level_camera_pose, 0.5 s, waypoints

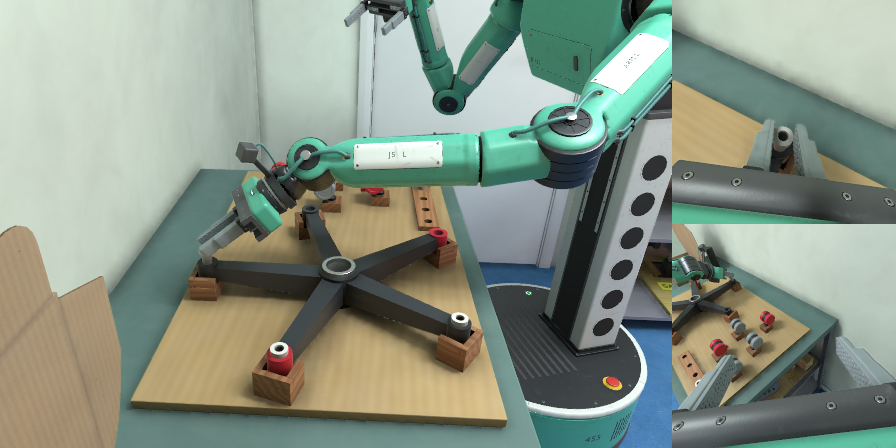R 80 195 1403, -62 46 -64, -74 -6 67, 110. L -198 429 717, -80 55 -24, -29 1 96, 22. Base. Camera 537, 1 48 88, 100 -1 0
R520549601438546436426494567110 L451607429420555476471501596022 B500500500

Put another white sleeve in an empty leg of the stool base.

L450613429420555476471500596000
